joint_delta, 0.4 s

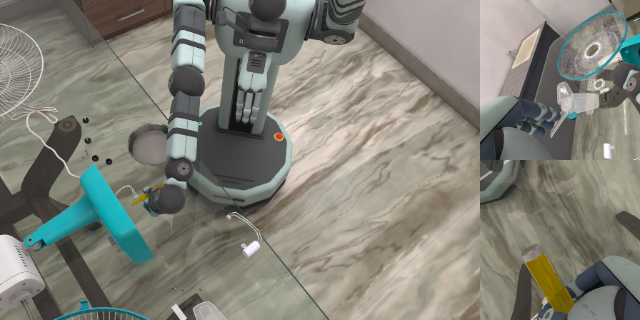R joints 90 -12 -21 22 9 -89 -56, 569 -238 61, -53 -74 -40, 24 32 -92, 0, tips 15 34 103, 15 40 103, 5 39 51, -9 36 47. L joints 157 -3 63 73 72 -36 -15, 485 -16 423, 0 0 -100, -100 0 0, 81, tips 13 10 103, 18 -89 104, 3 -89 105, -11 -90 102. Torso joints 637. Camera 1059 -27 1133, -51 3 -86, -13 99 11

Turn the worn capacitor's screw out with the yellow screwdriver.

R464515475429470455523500t500525487i505478485m500499502r500500500 L499498499498500499499500
